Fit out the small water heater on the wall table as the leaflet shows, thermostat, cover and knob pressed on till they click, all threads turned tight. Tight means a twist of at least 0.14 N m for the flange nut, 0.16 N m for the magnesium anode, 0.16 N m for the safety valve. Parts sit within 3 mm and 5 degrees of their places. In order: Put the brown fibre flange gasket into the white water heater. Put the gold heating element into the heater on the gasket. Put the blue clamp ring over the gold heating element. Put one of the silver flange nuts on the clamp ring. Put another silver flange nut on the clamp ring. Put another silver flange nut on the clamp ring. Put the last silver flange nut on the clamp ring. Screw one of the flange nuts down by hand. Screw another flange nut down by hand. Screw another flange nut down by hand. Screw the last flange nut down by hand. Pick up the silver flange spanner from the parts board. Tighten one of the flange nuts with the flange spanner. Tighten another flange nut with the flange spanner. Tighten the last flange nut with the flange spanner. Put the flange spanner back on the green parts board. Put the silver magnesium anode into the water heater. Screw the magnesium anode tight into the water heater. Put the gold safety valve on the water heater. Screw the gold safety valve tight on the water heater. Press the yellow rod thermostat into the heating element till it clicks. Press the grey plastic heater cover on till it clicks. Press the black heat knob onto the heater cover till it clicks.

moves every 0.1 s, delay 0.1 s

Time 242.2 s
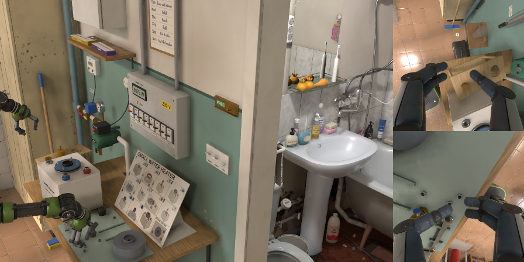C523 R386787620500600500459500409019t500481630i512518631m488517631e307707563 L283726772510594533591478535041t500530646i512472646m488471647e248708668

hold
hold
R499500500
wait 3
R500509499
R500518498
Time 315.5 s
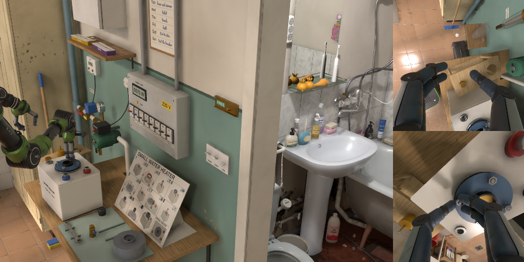C523 R348741728500600500510500401008t500486645i512511646m488512646e336689625 L283720772510594533591478535041t500530646i512472646m488471647e248702667

R499498498
Ri500499500
hold
R500499499500488500500
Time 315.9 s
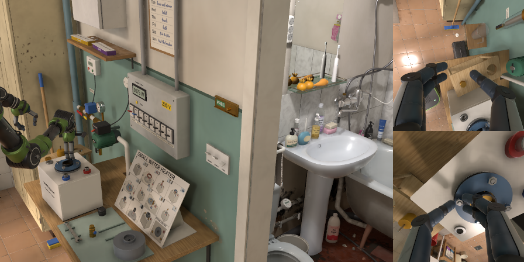C523 R348741727499600500511500401012t500485645i512515647m488514647e336689624 L283720772510594533591478535041t500530646i512472646m488471647e248702667

R499500498500466499500
R499499498500446499500
R499499498501434500500
R500498499501429501500
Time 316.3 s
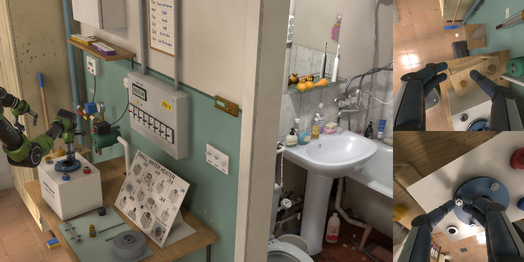C523 R348741727501600499538499408012t500485645i512514647m488514646e337688626 L283720772510594533591478535041t500530646i512472646m488471647e248702667

R499499499501427501500
R499499499501426501500t500505500i500494500m500496500
R499500499500426502500
R499500498500439502500i500494500m500495500
